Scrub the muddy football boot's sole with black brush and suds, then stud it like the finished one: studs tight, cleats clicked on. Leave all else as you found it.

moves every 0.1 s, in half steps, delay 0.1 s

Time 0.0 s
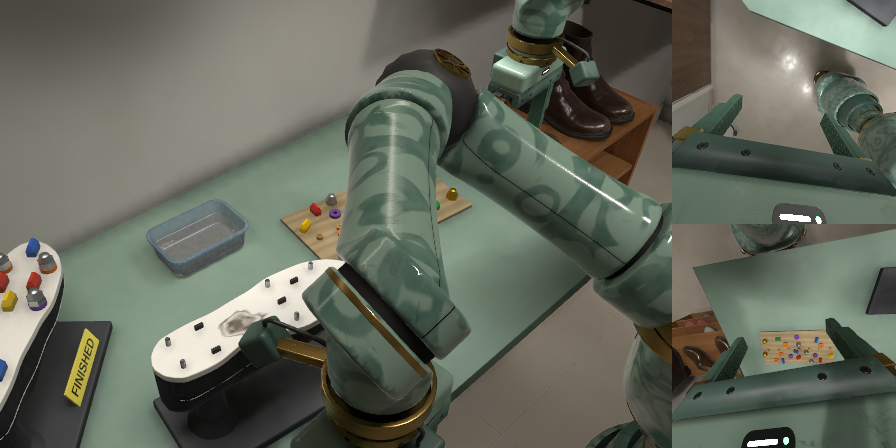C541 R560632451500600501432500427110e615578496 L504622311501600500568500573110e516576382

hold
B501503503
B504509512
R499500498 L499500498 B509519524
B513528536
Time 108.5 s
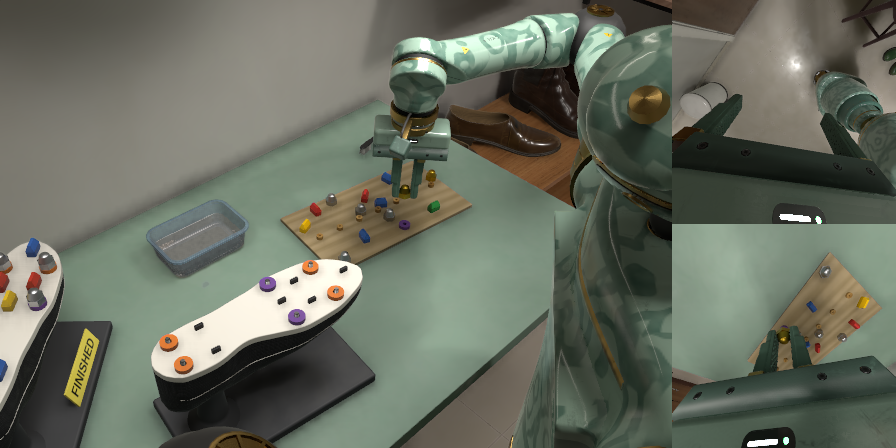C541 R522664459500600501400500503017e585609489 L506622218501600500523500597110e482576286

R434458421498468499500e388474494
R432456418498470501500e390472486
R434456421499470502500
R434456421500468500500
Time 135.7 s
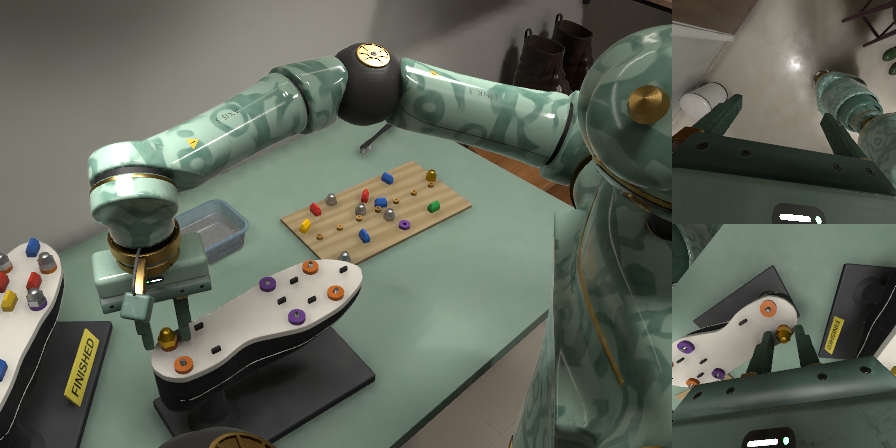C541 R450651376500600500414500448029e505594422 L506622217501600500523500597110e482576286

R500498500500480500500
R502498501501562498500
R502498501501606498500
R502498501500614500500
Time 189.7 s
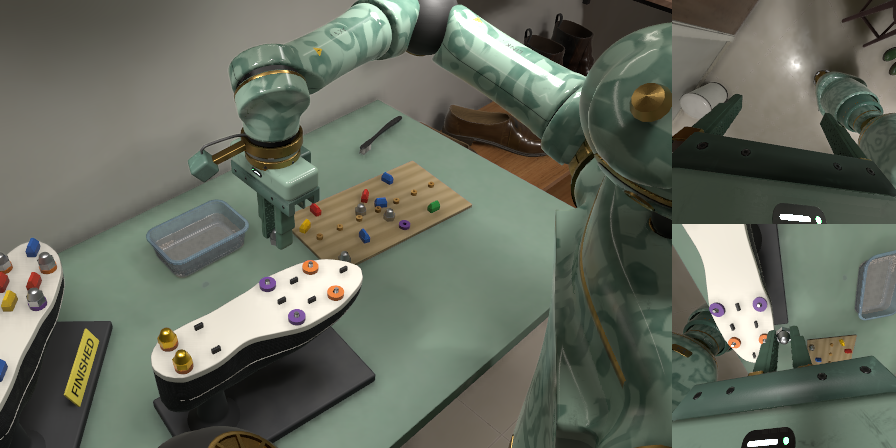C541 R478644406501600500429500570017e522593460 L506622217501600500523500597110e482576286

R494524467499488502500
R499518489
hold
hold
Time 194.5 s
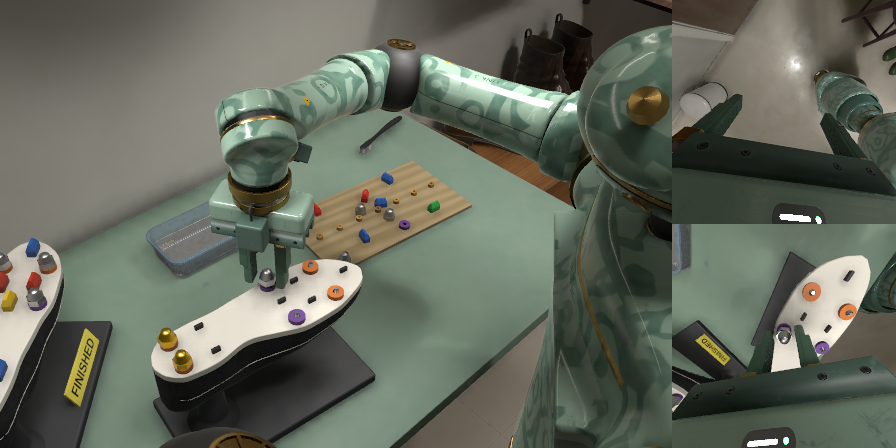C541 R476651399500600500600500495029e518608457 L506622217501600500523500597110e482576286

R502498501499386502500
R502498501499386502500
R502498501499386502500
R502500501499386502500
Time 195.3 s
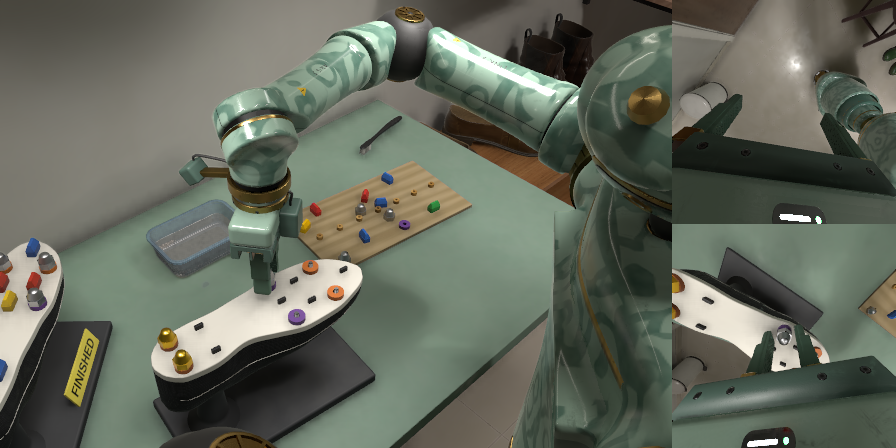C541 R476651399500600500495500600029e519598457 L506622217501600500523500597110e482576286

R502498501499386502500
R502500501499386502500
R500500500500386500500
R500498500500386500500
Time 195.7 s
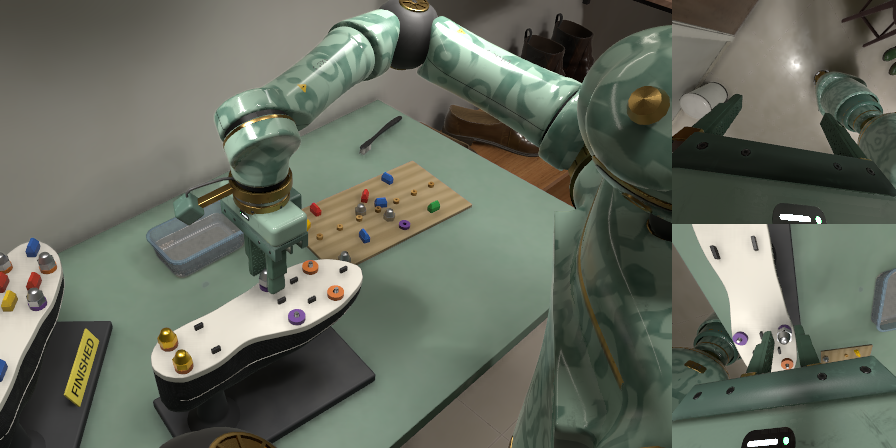C541 R476651399500600500422500563029e520594457 L506622217501600500523500597110e482576286

R500498500499386502500
R502500501499386502500
R501498502499384502500
R502498501500384500500
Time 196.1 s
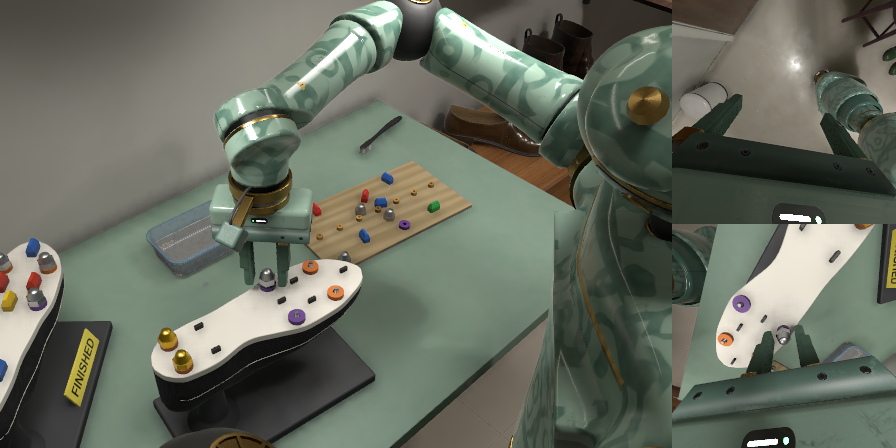C541 R476651399500600500401500485029e520590456 L506622217501600500523500597110e482576286

R500498500500386500500
R500500500500402500470
R500500500500478500500
R502500501500562500500
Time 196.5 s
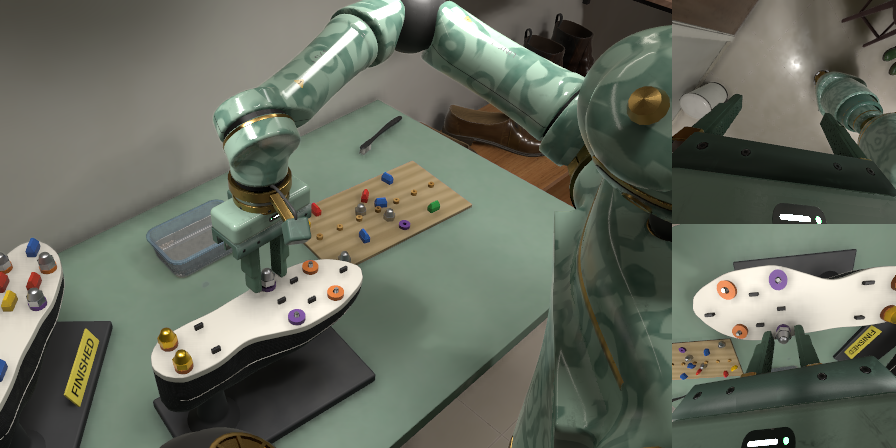C541 R476651400500600500435500424018e521588456 L506622217501600500523500597110e482576286

R501498498500606500500e498518506
R501498498500614500500
R501498498500616500500
R501498498501616498500
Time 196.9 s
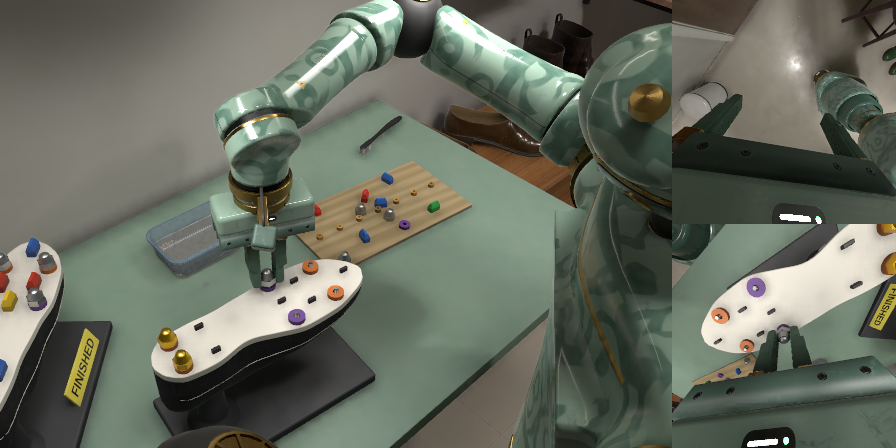C541 R476651400500600500401500486017e520592456 L506622218501600500523500597110e482576286

R501498498501614498500
R501498498500614500500
R501498498500616500500
R499498498498616499500
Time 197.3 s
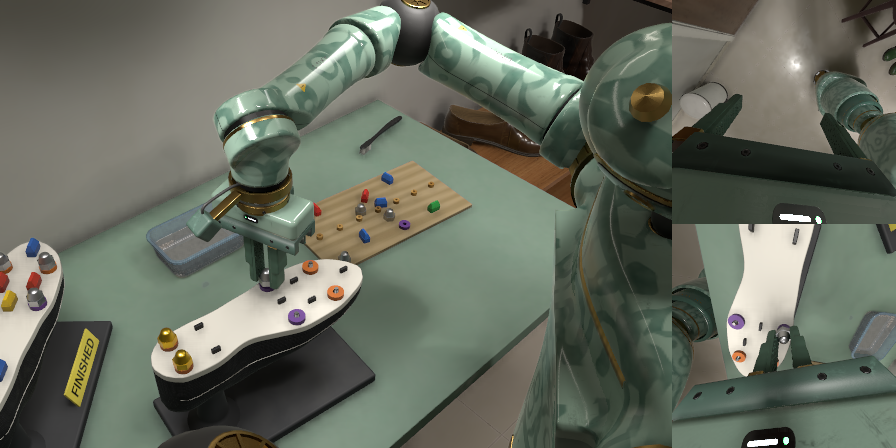C541 R477651400500600501424500564017e520595457 L506622218501600500523500597110e482576286

R499498498500614500500
R498498499500614500500
R498498499500614500500
R498498499500616500500e497528503
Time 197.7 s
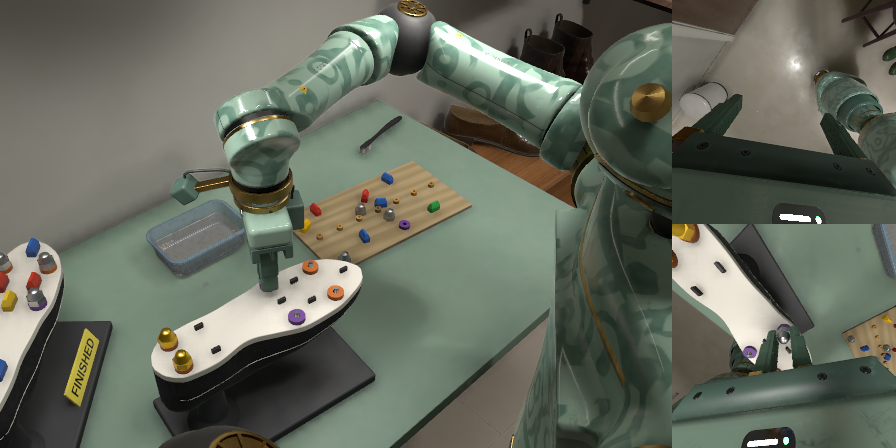C541 R477651399500600500496500600017e519599457 L506622217501600500523500597110e482576286

R498498499500616500500
R498498499500616500500
R498498499500614500500
R498498499500616500500
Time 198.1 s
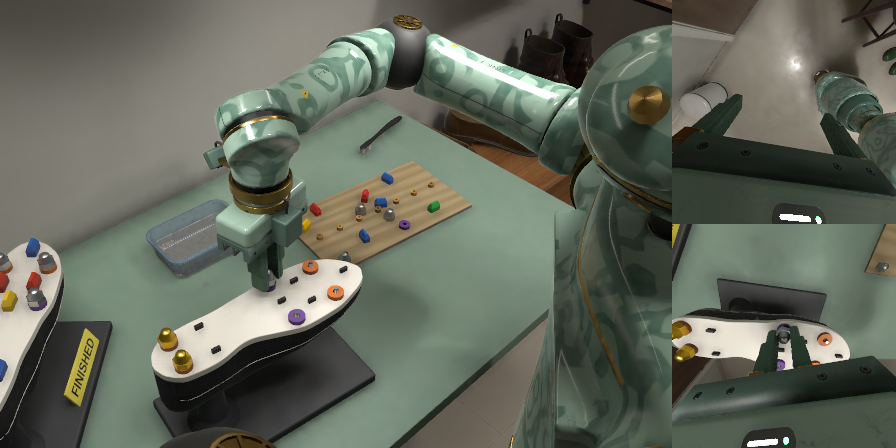C541 R477651399500600500572500570017e518604457 L506622217501600500523500597110e482576286

R500498500500616500500
R500498500500614500500
R500498500498614499500
R500498500498614499500
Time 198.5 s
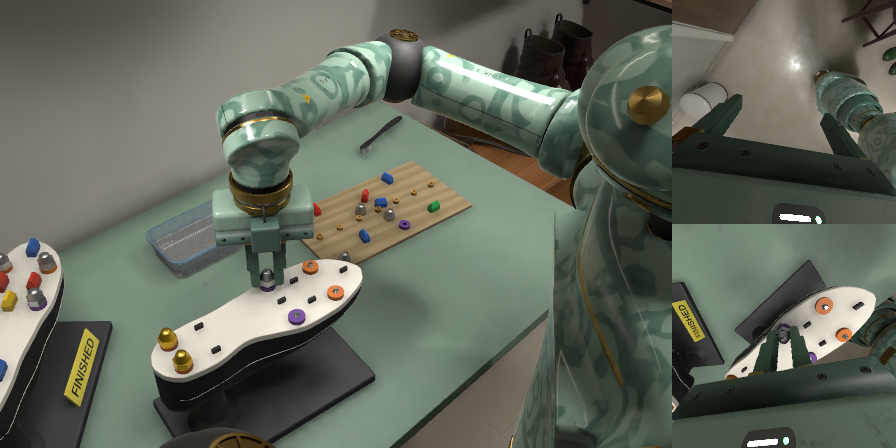C541 R476651399500600500600500494017e518609457 L506622217501600500523500597110e482576286

R500498500501614498500e496532493
R500498500501612498500
R500498500499600498500
R500498500498582499512
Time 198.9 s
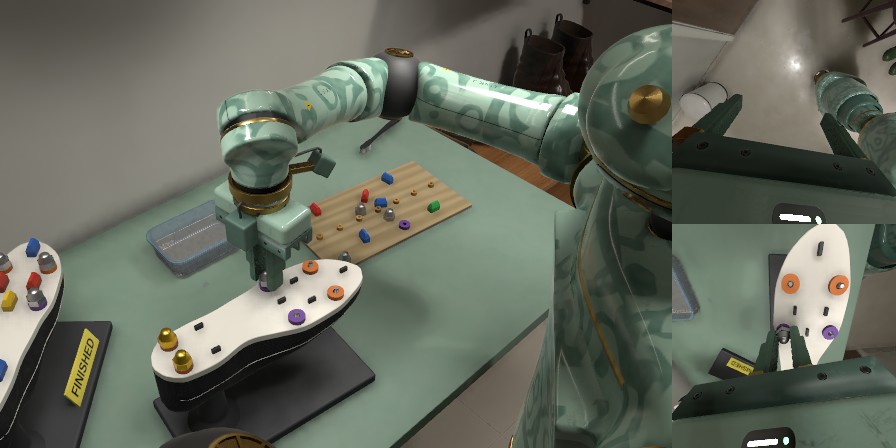C541 R476651399500600501564500423017e517615455 L506622217501600500523500597110e482576286

R502498501500548500500
hold
hold
hold
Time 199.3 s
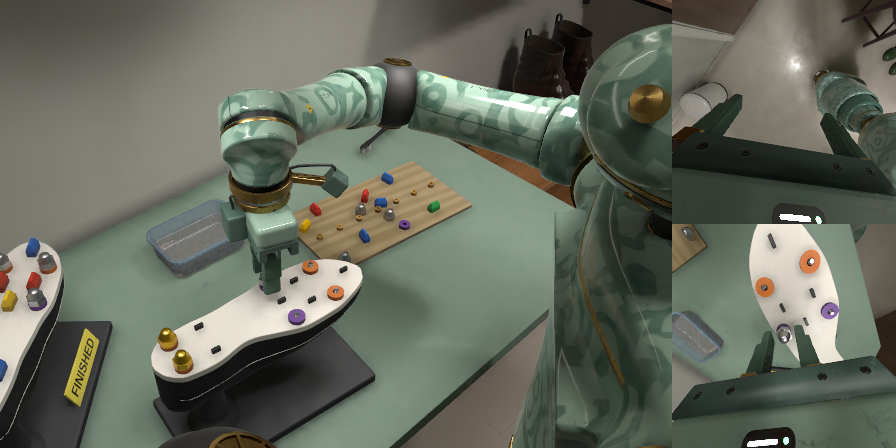C541 R476651399500600500539500408029e517616455 L506622217501600500523500597110e482576286

hold
R500500500500454500500
R502500501500408500500
R502498501499386502500
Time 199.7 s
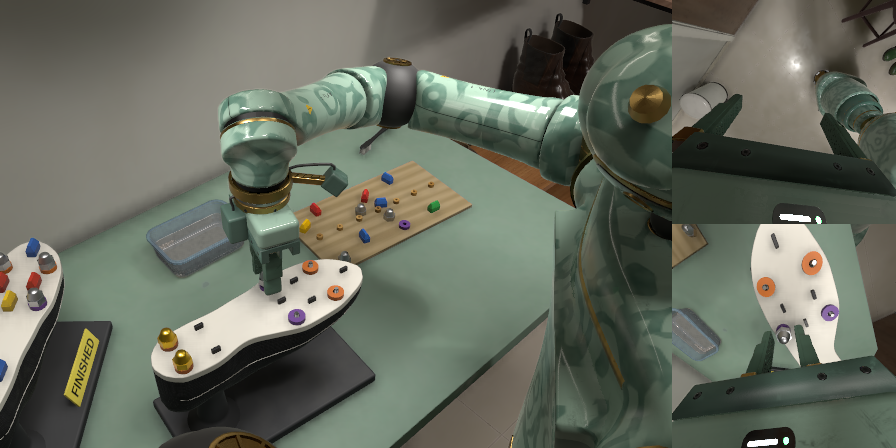C541 R476651399500600500558500418029e517614456 L506622217501600500523500597110e482576286

R502498499499386502500
R501498498499386502500
R500498500500386500500
R500500500500386500500
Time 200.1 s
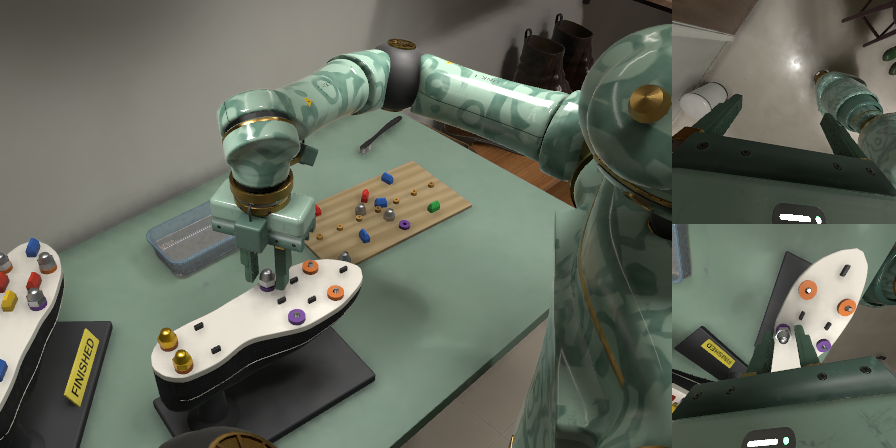C541 R476651399500600500599500488029e518608457 L506622217501600500523500597110e482576286

R502500501499386502500
R502498501499386502500
R502498501499386502500
R500498500500386500500
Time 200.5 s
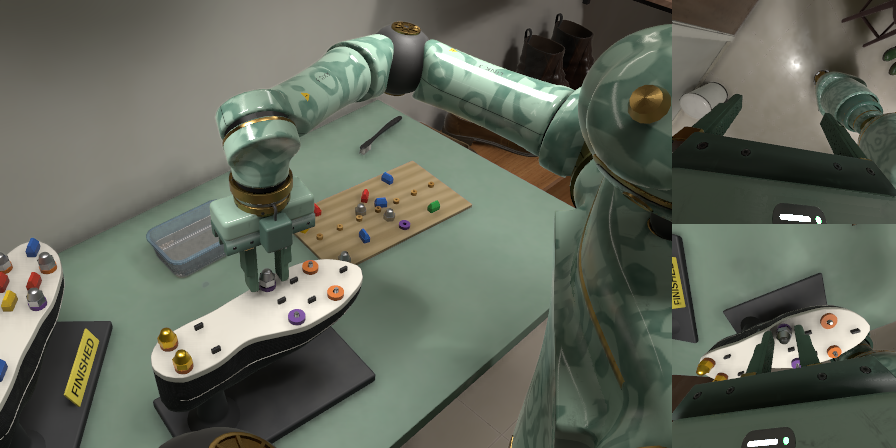C541 R476651399500600500576500565029e519603457 L506622217501600500523500597110e482576286

R500500500500386500500
R500498500499386502500
R502498501499386502500
R502498501499386502500
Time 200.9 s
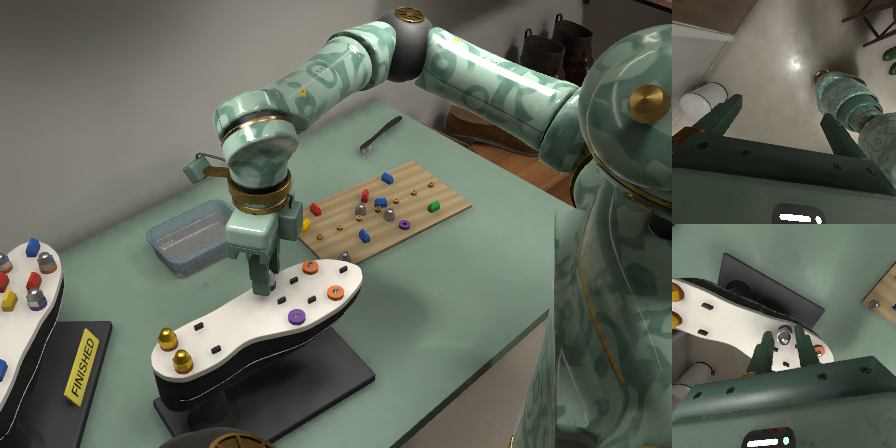C541 R476651399500600500502500600029e519598457 L506622217501600500523500597110e482576286

R500498500499386502500
R502500501500386500500
R502500501500386500500
R500498500499386502500
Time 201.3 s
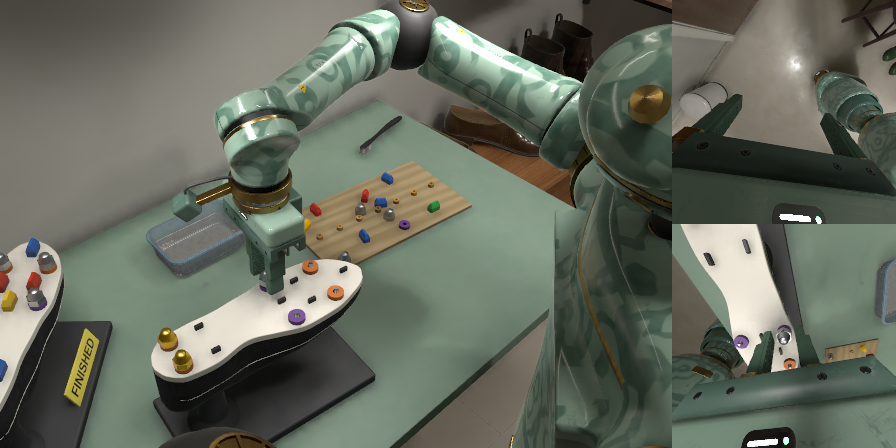C541 R476651399500600500428500569029e520594457 L506622217501600500523500597110e482576286

R500498500499386502500
R502500501500386500500
R500498500499386502500
R502498501499386502500
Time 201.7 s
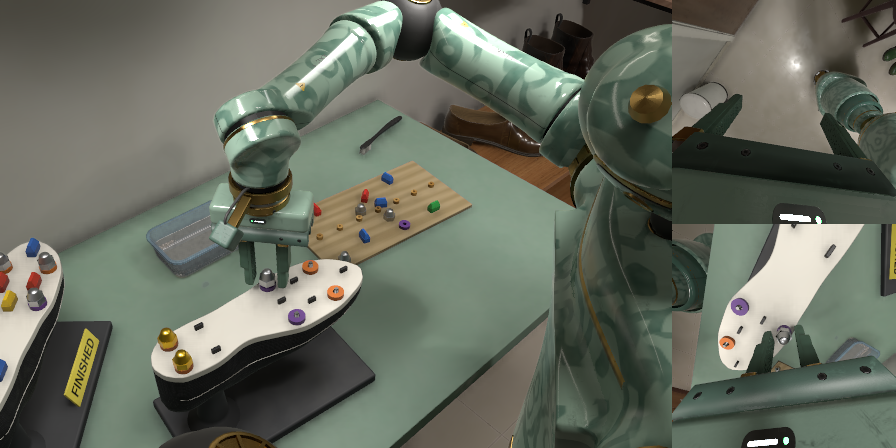C541 R476651399500600500400500493029e520590456 L506622217501600500523500597110e482576286

R502498501500386500500
R502500501500386500500
R500500500500400500470
R500498500500478500500
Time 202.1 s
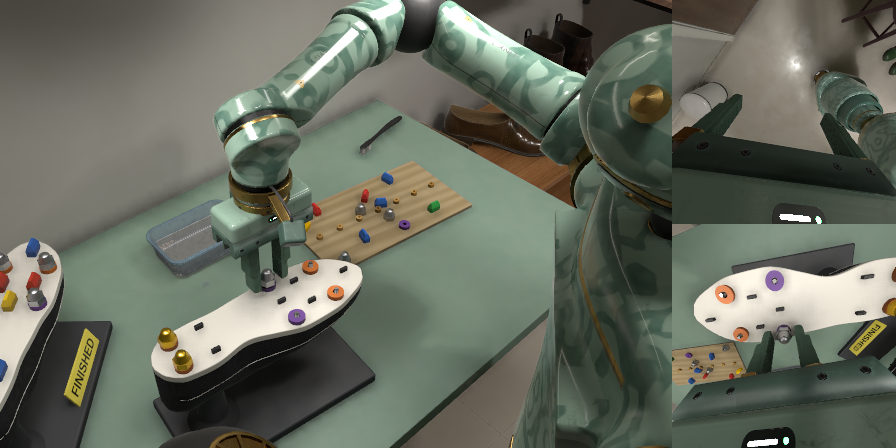C541 R476651399500600500437500422029e521588456 L506622217501600500523500597110e482576286

R500498500500562500500e497516503
R500498500500606500500
R501498498500616500500
R501498498500614500500
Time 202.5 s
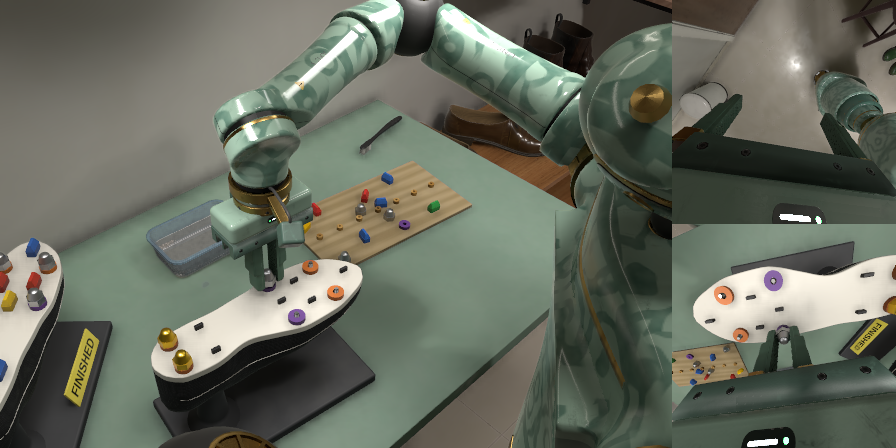C541 R476651399500600500411500454017e520591456 L506622218501600500523500597110e482576286

R501498498500614500500
R501498498500614500500
R501498498498614499500
R501498498498616499500
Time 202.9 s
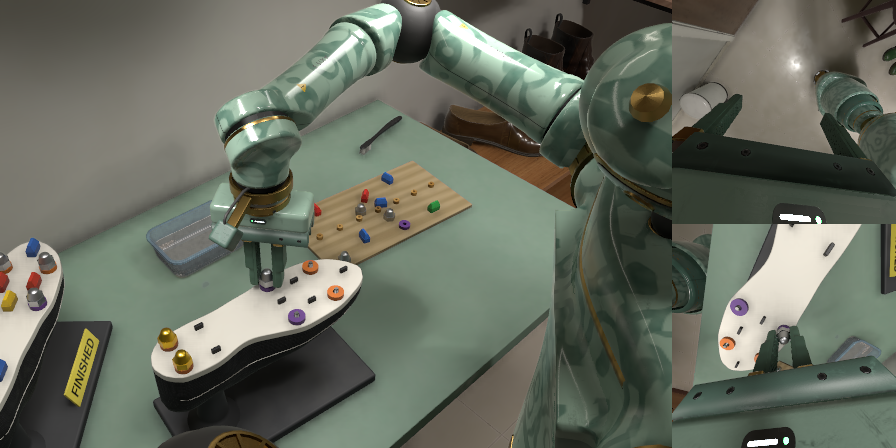C541 R476651399500600500406500535017e520594457 L506622218501600500523500597110e482576286

R501498498499614498500
R501498498501614498500
R501498498500614500500
R500498500500616500500
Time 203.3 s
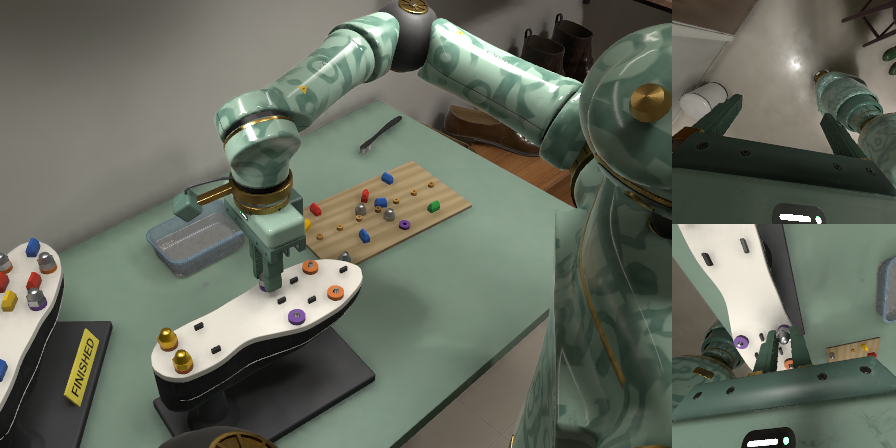C541 R477651399500600500463500593017e519597457 L506622218501600500523500597110e482576286

R500498500498614499500
R500498500500614500500
R500498500501614498500
R500498500501616498500
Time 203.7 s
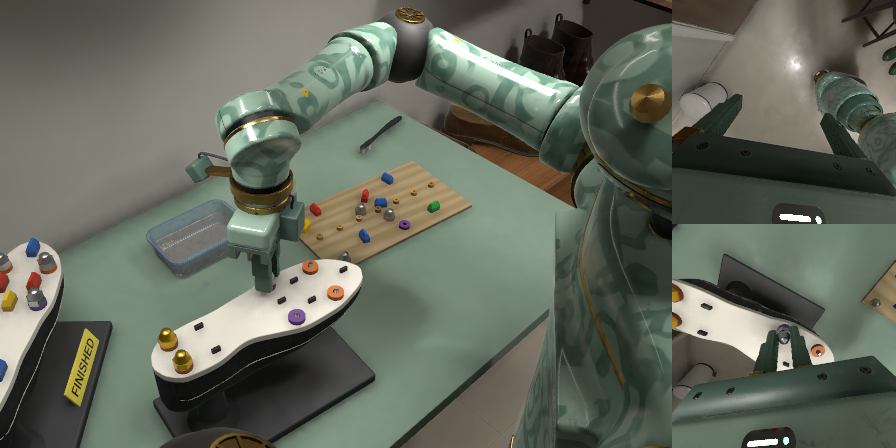C541 R477651399500600500544500590017e519601457 L506622217501600500523500597110e482576286

R500498500500614500500
R500498500500614500500e496530499
R500498500500614500500
R500498500498614499500
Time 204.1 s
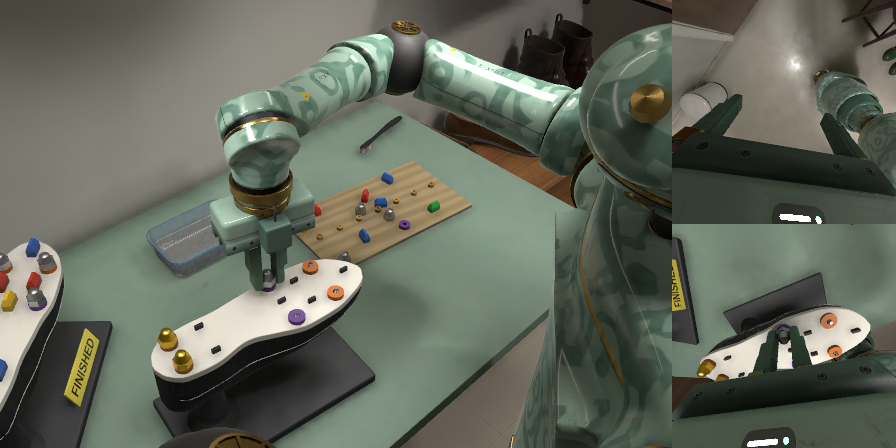C541 R477651399500600500596500527017e518607457 L506622217501600500523500597110e482576286

R500498500498614499500
R500498500499614498500
R500498500501614498500
R502498501501612498500
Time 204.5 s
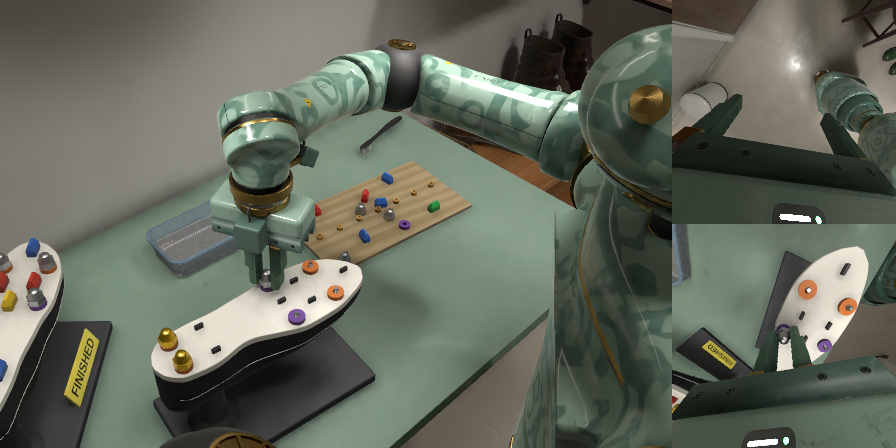C541 R476651399500600500585500447017e517612456 L506622217501600500523500597110e482576286

R502498501500602500512
R502498501498566499500
hold
hold
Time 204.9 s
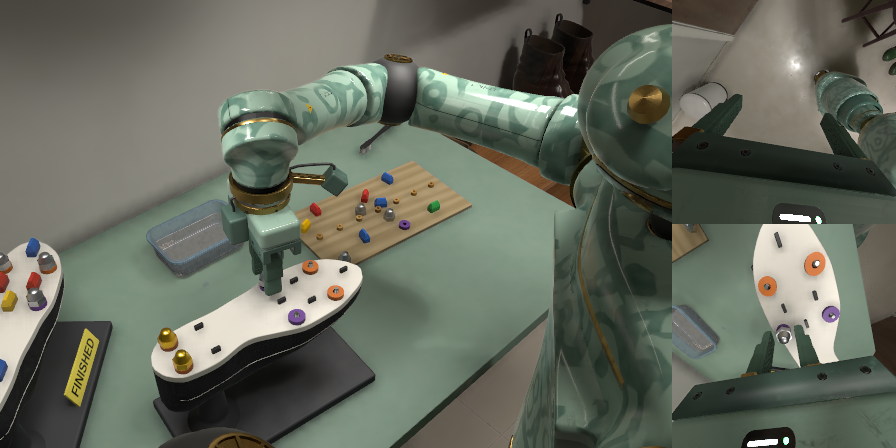C541 R476651399500600500540500409029e517616456 L506622217501600500523500597110e482576286

hold
hold
R501498498502454501500
R499498498502408501500
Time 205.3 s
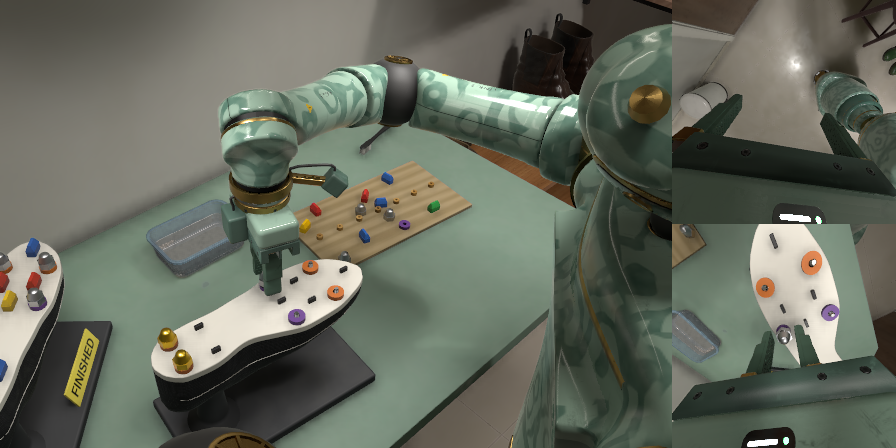C541 R477651399500600500543500410029e517615456 L506622217501600500523500597110e482576286

R501498498500388500500
R502500501499386502500
R502500501499384502500
R502498501500386500500e501480502
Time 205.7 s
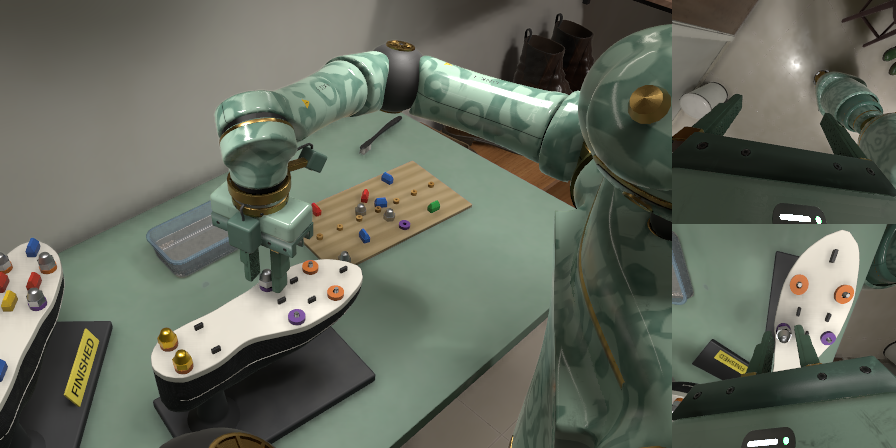C541 R476651399500600500595500469029e518609457 L506622217501600500523500597110e482576286

R500498500500386500500
R500498500499386502500
R502498501499386502500
R502498501499386502500
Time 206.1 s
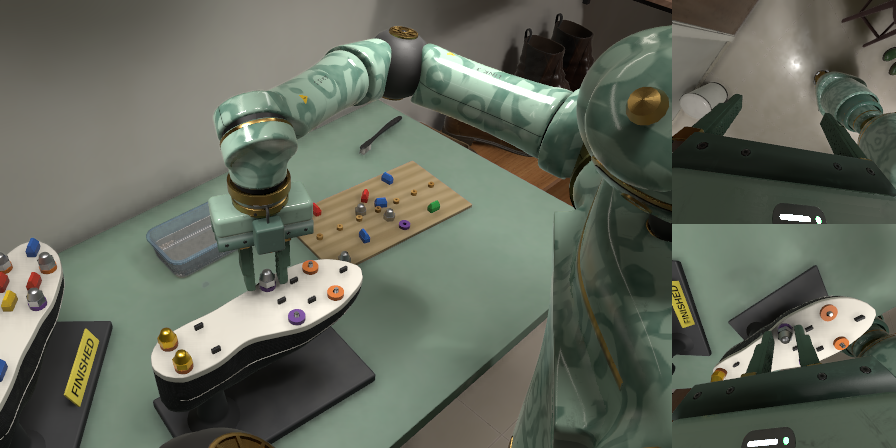C541 R476651399500600500586500550029e518604457 L506622217501600500523500597110e482576286

R500500500500386500500
R500500500500386500500
R502498501499386502500
R502498501499386502500
